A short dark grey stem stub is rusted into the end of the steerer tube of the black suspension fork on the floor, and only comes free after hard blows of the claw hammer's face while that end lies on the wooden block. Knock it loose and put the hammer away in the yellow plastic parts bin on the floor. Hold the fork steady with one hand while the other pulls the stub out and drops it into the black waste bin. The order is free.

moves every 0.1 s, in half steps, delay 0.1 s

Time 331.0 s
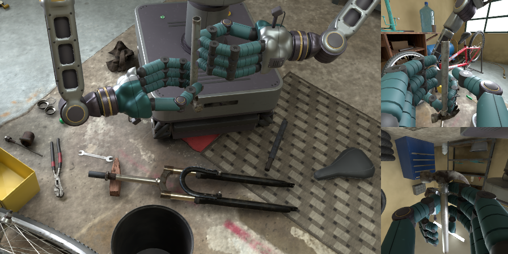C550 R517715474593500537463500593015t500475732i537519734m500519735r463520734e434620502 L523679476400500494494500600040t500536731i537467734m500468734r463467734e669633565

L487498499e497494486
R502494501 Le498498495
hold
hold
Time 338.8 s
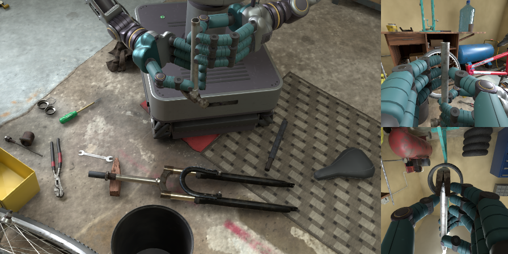C550 R518715478569498428572494569024t500473732i537524734m500525734r463523735e396636584 L520680477417500445445501583016t500524731i537480734m500480734r463480734e663651606

Rt500505500i500495500m500496500r500495500
Rt500500499i500501500m500496500r500495500
Rt500499500i500501500m500496501r500500499
Rt500502499i500499499m500501500r500498499
Rt500510497i500495499m500498499r500496498
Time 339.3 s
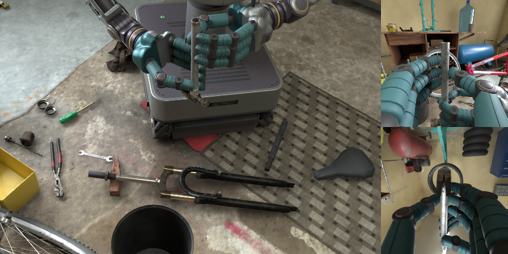C550 R518715478569498428572495569019t500474732i537523735m500521735r463520735e396636584 L520680477417500445445501583016t500524731i537480734m500480734r463480734e664651606

Rt500517494i500491497m500495497r500492497
Rt500521491i500489496m500491496r500489496
Rt500519492
hold
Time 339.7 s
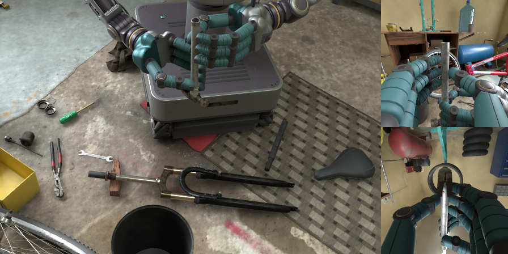C550 R518715478569498428572494569015t500477731i537521734m500520734r463519734e396636584 L520680477417500445445500583016t500524731i537480734m500480734r463480734e664651606

hold
hold
R501496503500502500500
R500498504
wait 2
